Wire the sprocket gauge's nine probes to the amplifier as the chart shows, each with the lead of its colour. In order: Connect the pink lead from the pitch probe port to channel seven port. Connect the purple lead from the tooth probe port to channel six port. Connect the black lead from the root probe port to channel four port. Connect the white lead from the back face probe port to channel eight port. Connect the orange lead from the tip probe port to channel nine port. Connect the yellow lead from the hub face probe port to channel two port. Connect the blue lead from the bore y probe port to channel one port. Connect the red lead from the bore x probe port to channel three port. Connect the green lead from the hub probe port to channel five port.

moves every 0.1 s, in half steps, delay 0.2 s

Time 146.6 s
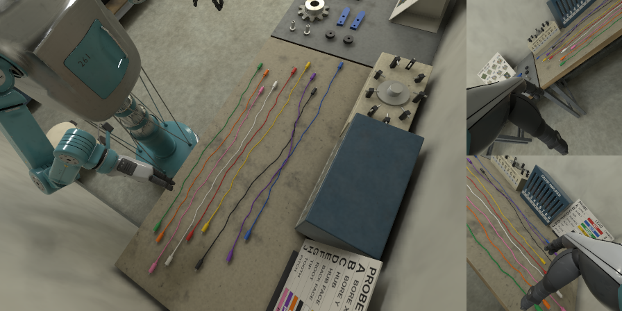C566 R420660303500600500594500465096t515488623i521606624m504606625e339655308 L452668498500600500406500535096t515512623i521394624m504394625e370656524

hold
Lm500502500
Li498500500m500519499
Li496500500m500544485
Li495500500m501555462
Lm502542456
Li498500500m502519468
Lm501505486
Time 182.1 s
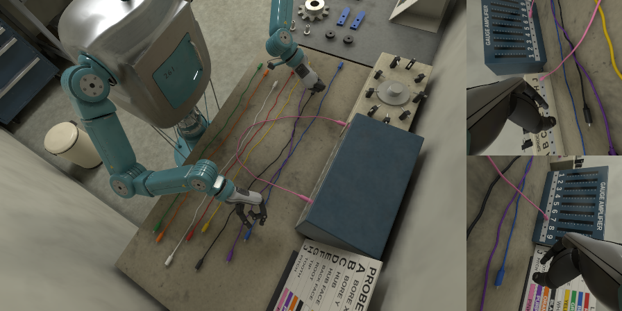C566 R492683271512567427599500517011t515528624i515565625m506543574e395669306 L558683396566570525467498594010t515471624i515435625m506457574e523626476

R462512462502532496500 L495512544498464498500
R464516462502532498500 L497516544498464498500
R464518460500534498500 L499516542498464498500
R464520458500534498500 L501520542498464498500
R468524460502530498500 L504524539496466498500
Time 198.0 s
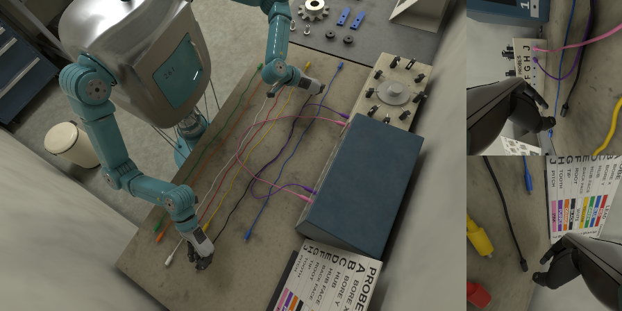C566 R447694244463570439583495444011t515528624i516565625m507544574e380677315 L556694400543571556419504558011t515471624i515435626m506456574e520642458

R500540502500498500500 L500540500
R500528500 L500530500
R500516500 L500516500
R500508500 L500508500
Rt501500500
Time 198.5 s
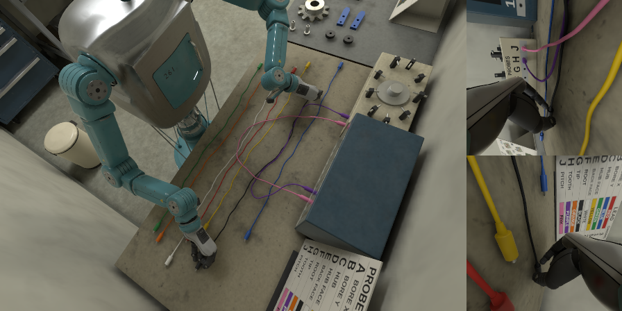C566 R447702245464571439584496446011t515528624i516565625m507544574e379678317 L556703400544570556419504559011t514471624i515435626m506456574e519646457

Lt503500501
Rt502502500i500497500 Lt503498501i500504500
Rt501504500i500495500 Lt503495500i501506500
Ri500495500 Lt503494500i501506500
Rt501504500i500495500 Lt503493500i501507500
Rt502504500i501494500 Lt502494500i501508500
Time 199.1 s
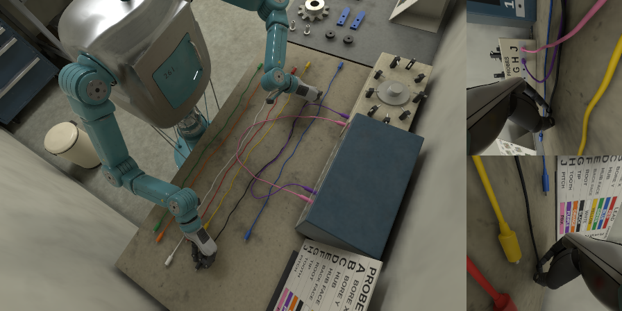C566 R447703245464571439584496446009t514530624i516563626m507544574e380678318 L556703400544570556419505559009t513470625i515437626m506456574e518646457

Rt502504500i501494500 Lt502494500i501509499
Rt502504500i501493499 Lt502496499
Rt502505499i501493498 Lt503490497i502513496m500500498
Rt502510496i502488495m500500497 Lt503484494i503518493m500500497
Rt503516494i503484493 Lt504482494i504520492m500500497
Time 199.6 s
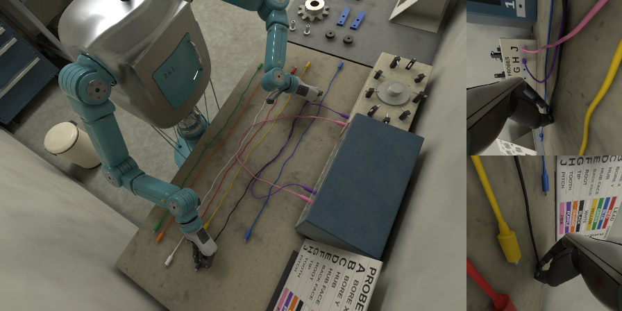C566 R447703245465571439584495446003t514533625i516558626m507544574e379678318 L556703399545570555419505559002t513466625i515441627m506456574e518646457

R500502500m500500497 L498504504t503481494i504521492m500500497
R500492500i503484494m500500497 L498494504500500502500t503482494m500500497
R500478500m500500497 L498484502m500500497e506486503
R500466500t502513496i502486495m500500497 L498470500e510480503
R500462500t501508498i501491497m500500497 L500462500t503487496i499516494m500500497
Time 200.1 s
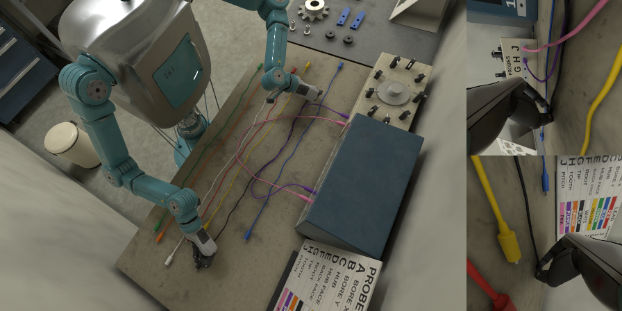C566 R447702245464571439584496446001t514534624i516557625m507544570e379678317 L556702400544571555419505559000t513464625i519442627m506456570e519645457

R500476500t501507499i501493498m500500497 L500476500t504491498i498512496m500500497
Rm500500497 Lm500500497
R500500500m500500497 Lt504490497m500500497
Rm500501498 Li502511497m500499498
R500498500 L500498500
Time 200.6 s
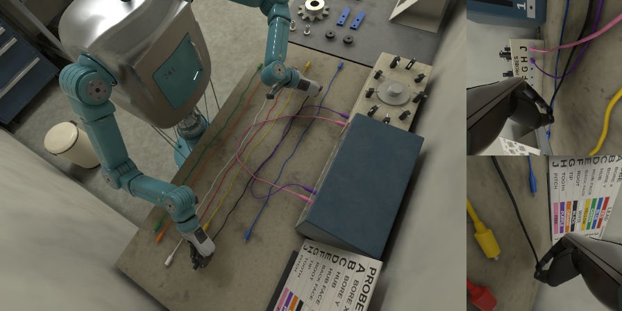C566 R447696245464571439584496446002t514534624i516558626m507544565e380677316 L556696400544571555419505559002t514466625i516442627m506456565e520643458

R504482504500494502500 L500494500502506500500
R511462511500484504500 L500488500504514500500
R527446529499476508500 L500482500508522503500
R543442547497470510500 L500476498510528503500
R556450559497466512500 L504474496510530503500t500489497
